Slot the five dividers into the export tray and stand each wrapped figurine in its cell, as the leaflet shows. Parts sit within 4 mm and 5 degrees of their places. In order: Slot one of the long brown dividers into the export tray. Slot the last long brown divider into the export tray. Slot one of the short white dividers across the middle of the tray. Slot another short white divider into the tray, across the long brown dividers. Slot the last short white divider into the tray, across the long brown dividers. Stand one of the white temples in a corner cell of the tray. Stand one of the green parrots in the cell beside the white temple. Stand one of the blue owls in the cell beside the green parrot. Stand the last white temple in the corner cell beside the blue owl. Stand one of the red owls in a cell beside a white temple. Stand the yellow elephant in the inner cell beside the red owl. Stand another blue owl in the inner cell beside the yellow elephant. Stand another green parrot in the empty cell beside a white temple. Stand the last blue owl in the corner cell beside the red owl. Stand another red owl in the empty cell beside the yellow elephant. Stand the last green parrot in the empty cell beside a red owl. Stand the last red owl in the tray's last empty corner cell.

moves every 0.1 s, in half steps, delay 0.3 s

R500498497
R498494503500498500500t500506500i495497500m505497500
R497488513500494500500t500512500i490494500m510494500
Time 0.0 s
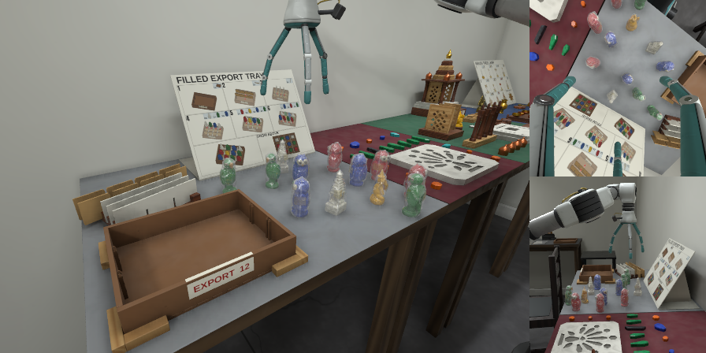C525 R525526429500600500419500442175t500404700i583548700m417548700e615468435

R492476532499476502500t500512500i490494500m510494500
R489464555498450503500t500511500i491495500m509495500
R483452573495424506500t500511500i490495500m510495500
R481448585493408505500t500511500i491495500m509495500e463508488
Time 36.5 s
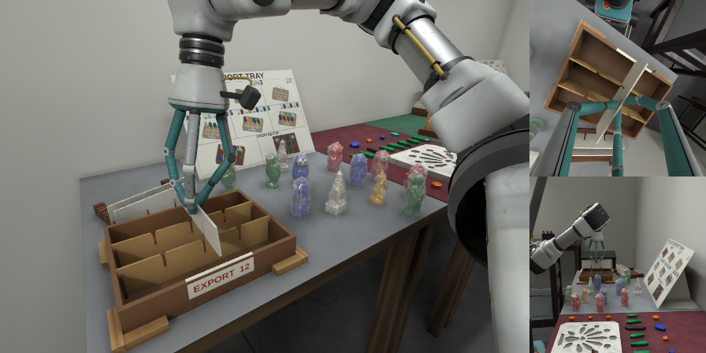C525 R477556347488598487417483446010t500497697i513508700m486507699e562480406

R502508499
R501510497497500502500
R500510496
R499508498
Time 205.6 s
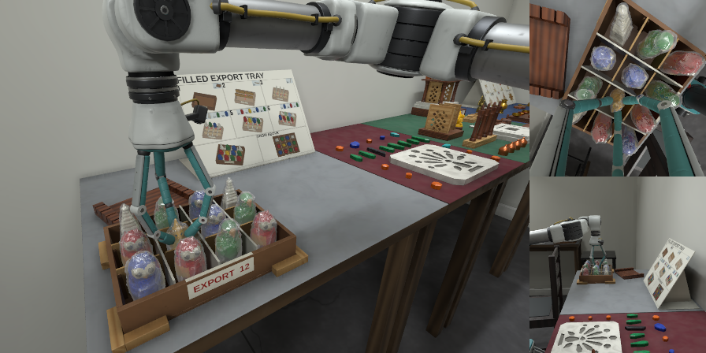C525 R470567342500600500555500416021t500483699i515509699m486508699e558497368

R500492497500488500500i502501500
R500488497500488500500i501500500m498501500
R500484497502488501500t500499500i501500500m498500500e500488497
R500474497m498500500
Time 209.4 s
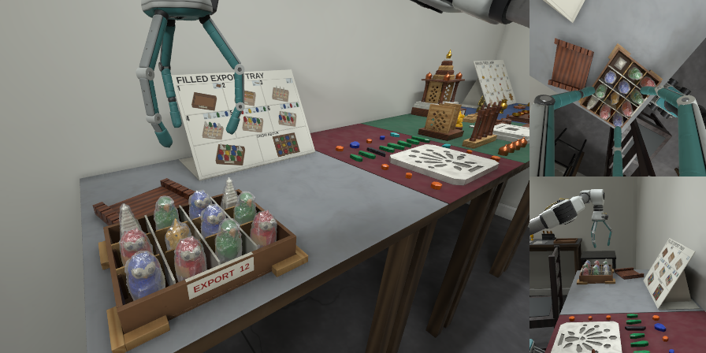C525 R477528353500600500563500423100t500444699i549528700m451528700e566475365

hold
hold
hold
hold
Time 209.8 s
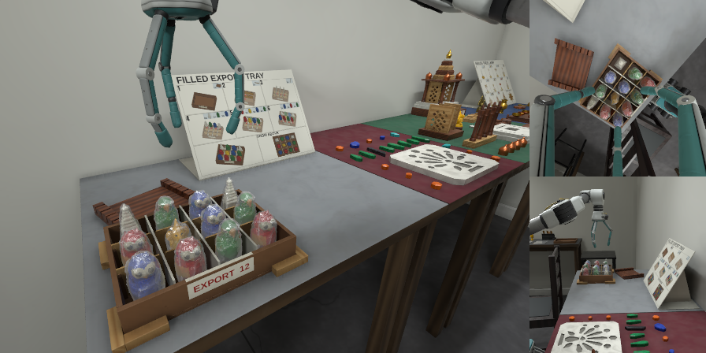C525 R477528353500600500563500423100t500444699i549528700m451528700e566475365

done
